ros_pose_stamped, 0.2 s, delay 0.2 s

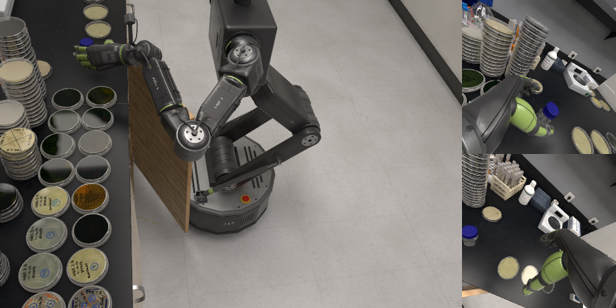R 488 -171 1169, 0 0 -100, 100 0 0, 96, tips 15 -12 123, 21 106 124, 4 106 125, -13 107 122, -28 104 102. L 495 75 1041, 33 -85 -41, -93 -37 1, 82, tips 15 2 124, 21 -95 125, 4 -95 125, -12 -96 121, -27 -94 107. Camera 337 1193 1886, -18 -61 -77, -98 16 11
right_pose: {position: {x: 0.4880, y: -0.1713, z: 1.1692}, orientation: {x: -0.707, y: -0.707, z: 0.001, w: 0.001}}
right_gripper: {position: 0.0960}
right_thumb: {thumb_x: 0.0149, thumb_y: -0.0120, thumb_z: 0.1231}
right_index: {index_x: 0.0211, index_y: 0.1056, index_z: 0.1242}
right_middle: {middle_x: 0.0039, middle_y: 0.1063, middle_z: 0.1253}
right_ring: {ring_x: -0.0126, ring_y: 0.1067, ring_z: 0.1216}
right_little: {little_x: -0.0282, little_y: 0.1043, little_z: 0.1022}
left_pose: {position: {x: 0.4953, y: 0.0747, z: 1.0409}, orientation: {x: 0.697, y: -0.470, z: 0.447, w: 0.307}}
left_gripper: {position: 0.0821}
left_thumb: {thumb_x: 0.0150, thumb_y: 0.0020, thumb_z: 0.1241}
left_index: {index_x: 0.0208, index_y: -0.0952, index_z: 0.1255}
left_middle: {middle_x: 0.0037, middle_y: -0.0948, middle_z: 0.1250}
left_ring: {ring_x: -0.0122, ring_y: -0.0959, ring_z: 0.1214}
left_little: {little_x: -0.0272, little_y: -0.0941, little_z: 0.1073}

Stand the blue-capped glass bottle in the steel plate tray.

right_pose: {position: {x: 0.4878, y: -0.1709, z: 1.1693}, orientation: {x: -0.707, y: -0.707, z: 0.000, w: 0.000}}
left_pose: {position: {x: 0.5006, y: 0.0627, z: 1.0332}, orientation: {x: 0.697, y: -0.470, z: 0.446, w: 0.307}}
left_gripper: {position: 0.0591}
left_thumb: {thumb_x: 0.0150, thumb_y: -0.0110, thumb_z: 0.1241}
left_index: {index_x: 0.0208, index_y: -0.0837, index_z: 0.1255}
left_middle: {middle_x: 0.0037, middle_y: -0.0828, middle_z: 0.1250}
left_ring: {ring_x: -0.0122, ring_y: -0.0839, ring_z: 0.1214}
left_little: {little_x: -0.0272, little_y: -0.0811, little_z: 0.1093}
